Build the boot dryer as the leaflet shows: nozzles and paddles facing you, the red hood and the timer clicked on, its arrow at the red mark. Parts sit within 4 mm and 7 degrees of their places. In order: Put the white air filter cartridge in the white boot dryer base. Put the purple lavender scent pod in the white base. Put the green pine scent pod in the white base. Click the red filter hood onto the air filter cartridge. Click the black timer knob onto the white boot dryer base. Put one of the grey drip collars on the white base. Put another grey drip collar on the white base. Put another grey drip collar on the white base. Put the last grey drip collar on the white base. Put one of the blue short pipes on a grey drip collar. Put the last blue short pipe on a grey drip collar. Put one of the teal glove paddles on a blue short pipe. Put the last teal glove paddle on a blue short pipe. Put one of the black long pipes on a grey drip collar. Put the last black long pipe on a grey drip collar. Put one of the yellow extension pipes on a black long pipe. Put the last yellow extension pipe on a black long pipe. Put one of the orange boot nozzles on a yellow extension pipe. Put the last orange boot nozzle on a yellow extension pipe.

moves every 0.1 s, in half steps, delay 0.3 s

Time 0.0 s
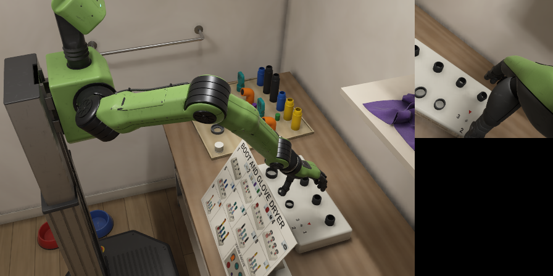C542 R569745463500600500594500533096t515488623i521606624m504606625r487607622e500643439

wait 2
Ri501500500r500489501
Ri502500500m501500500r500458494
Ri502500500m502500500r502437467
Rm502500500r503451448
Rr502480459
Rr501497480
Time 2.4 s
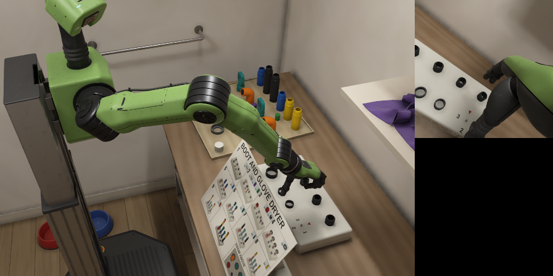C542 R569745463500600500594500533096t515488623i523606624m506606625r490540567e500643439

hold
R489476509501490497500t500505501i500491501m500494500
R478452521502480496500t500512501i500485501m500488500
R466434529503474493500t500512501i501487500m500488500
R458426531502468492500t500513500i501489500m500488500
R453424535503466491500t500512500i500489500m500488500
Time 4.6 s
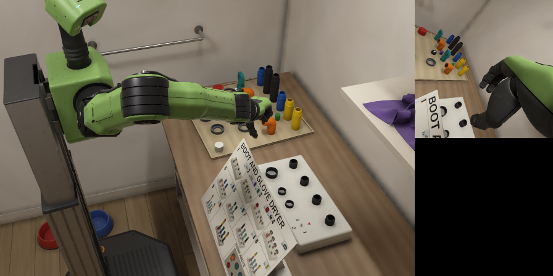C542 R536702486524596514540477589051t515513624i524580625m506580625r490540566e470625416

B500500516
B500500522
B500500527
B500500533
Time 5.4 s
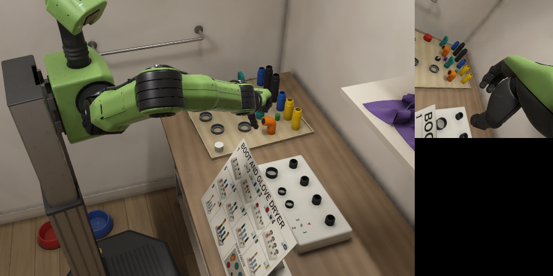C542 R537702499523596517532477592051t515513624i524580625m506580625r490540566e477625423

B500500559
B500500564
R499498502 B500500567
B500500571
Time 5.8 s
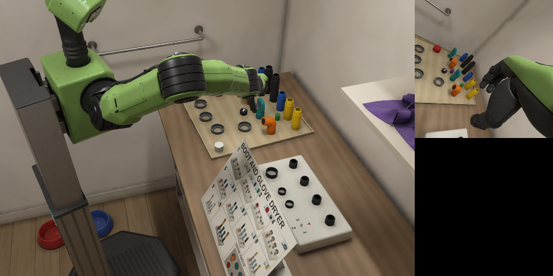C542 R536702520520596520518477596051t515513624i524580625m506580625r490540566e488625436

B500500574
R498500500 B500500577
B500500579
B500500581
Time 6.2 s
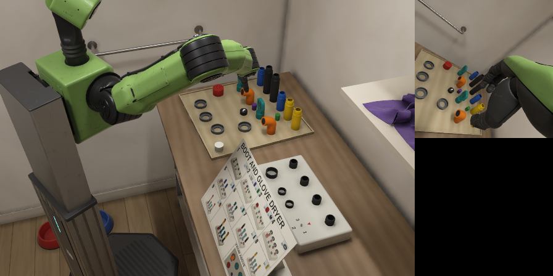C542 R530702548516596523498477597051t515513624i524580625m506580625r490540566e499625456

B500500583
B500500584
B500500584
B500500584
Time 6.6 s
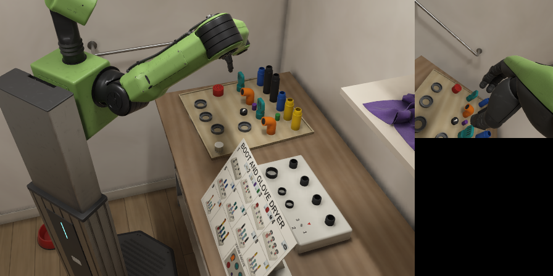C542 R515702578509596526475477594051t515513624i524580625m506580625r490540566e508625481

B500500585
B500500584
B500500582
B500500581
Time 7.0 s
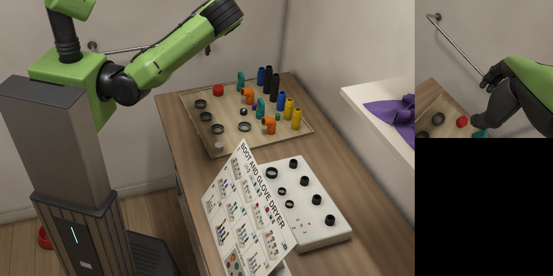C542 R491702605502596528452477585051t515513624i524580625m506580625r490540566e509625510

B500500579
B500500576
B500500573
B500500569
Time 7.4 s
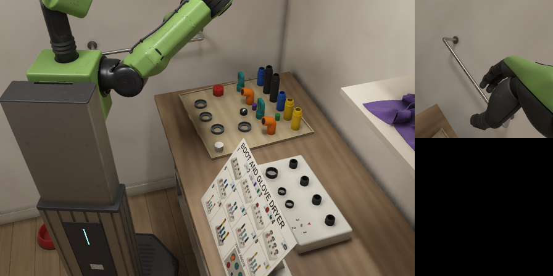C542 R462702626495596528432477570051t515513624i524580625m506580625r490540566e503625538

B500500565
B500500561
R500500500 B500500557
B500500552
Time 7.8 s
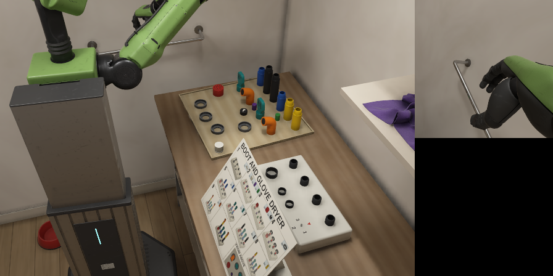C542 R433702637489596526418477553051t515513624i524580625m506580625r490540566e492625561

B500500547
B500500542
B500500536
B500500530
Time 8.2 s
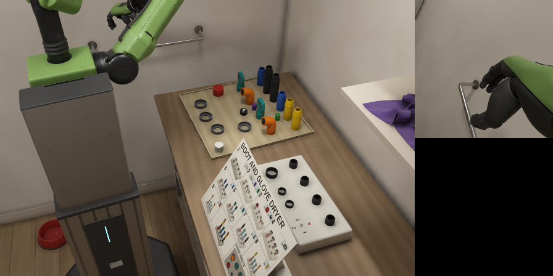C542 R408702641485596524410477538051t515513624i524580625m506580625r490540566e480625577

B500500525
B500500519
R500500500 B500500512
B500500506
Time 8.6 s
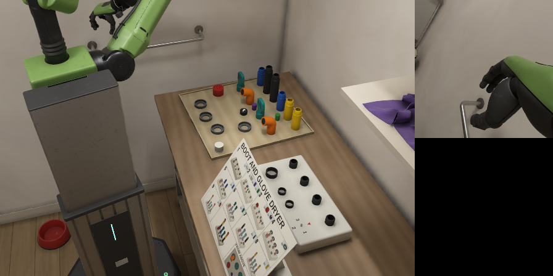C542 R392702642482596522407477527051t515513624i524580625m506580625r490540566e471625586

B496500501
B485500500
B471500500
B458500500
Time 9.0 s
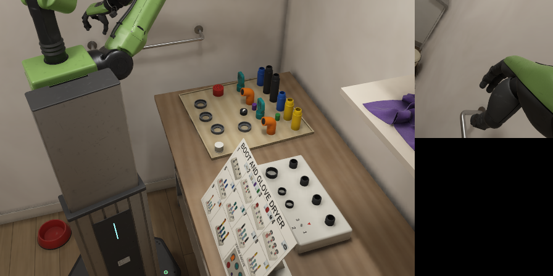C542 R386702641481596521406477523051t515513624i524580625m506580625r490540566e468625589

B448500499
B442500500
B441500500
B444500500
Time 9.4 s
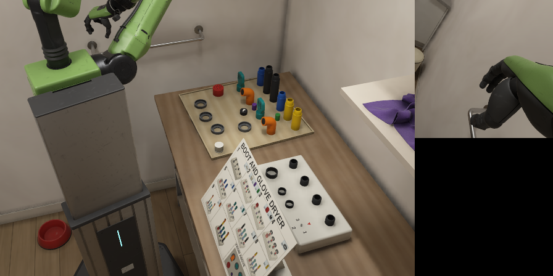C542 R392703632482596521405477523051t515513624i524580625m506580625r490540566e473625579

B450500500
B459500500
B472500500
R496502506500500500500 B487500500
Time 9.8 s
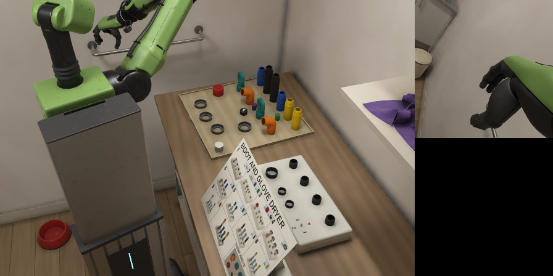C542 R405702609481596521406476523051t515513624i524580625m506580625r490540566e486625557

B497500496
B501500486
B501500473
B500500460
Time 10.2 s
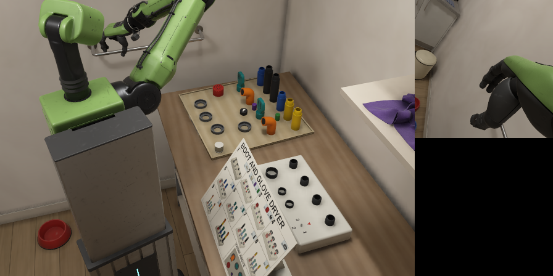C542 R412702597481596522406476523051t515513624i524580625m506580625r490540566e493625546

R505498496 B500500449
B500500440
B500500433
B500500428
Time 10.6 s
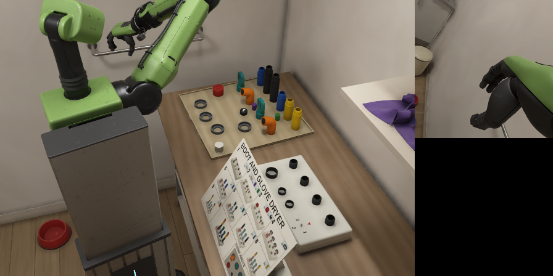C542 R421702599483596523408477530051t515513624i524580625m506580625r490540566e499625541

B500500425
R500498497 B500500425
B500500427
B500500431
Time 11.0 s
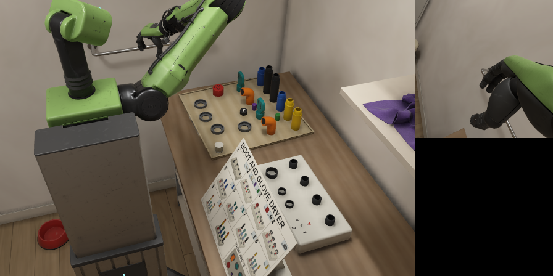C542 R449703597488596526415476548051t515513624i524580625m506580625r490540566e514625524

B500500437
B500500445
B500500456
B500500467
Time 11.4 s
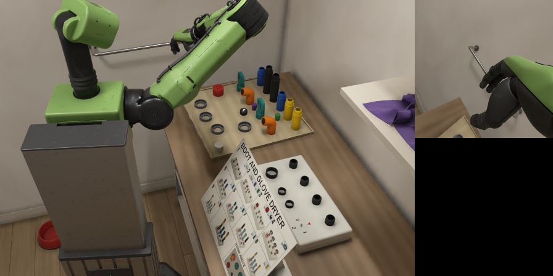C542 R480702587494596528428476565051t515513624i524580625m506580625r490540566e526625502

B500500479
hold
R497500501
hold
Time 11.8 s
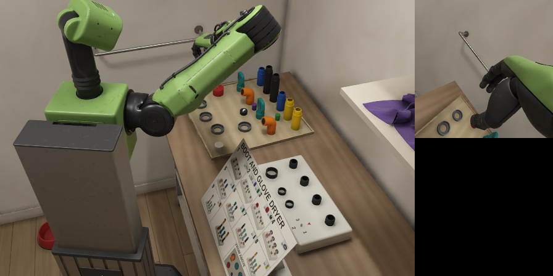C542 R497702577497596528438476575051t515513624i524580625m506580625r490540566e531625486

hold
hold
hold
R500502500
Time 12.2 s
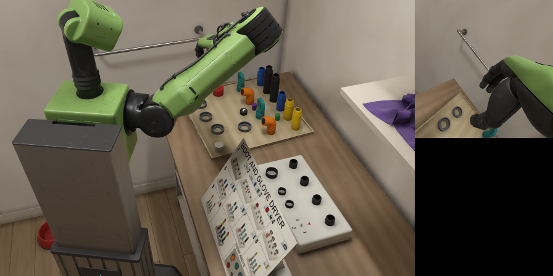C542 R499702576498596528439476576051t515513624i524580625m506580625r490540566e531625485

R500510500e500510500
R500520500e500520500
R500530500e498530499
R500538500e500538500
R500546500e502544501
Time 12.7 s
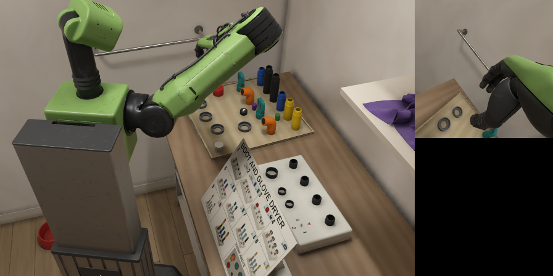C542 R498703576498596528439476576051t515513624i524580625m506580625r490540566e531626485

R499552502e503546502
R497550501e502546501
R497542501e500542500
R499542502e500542500
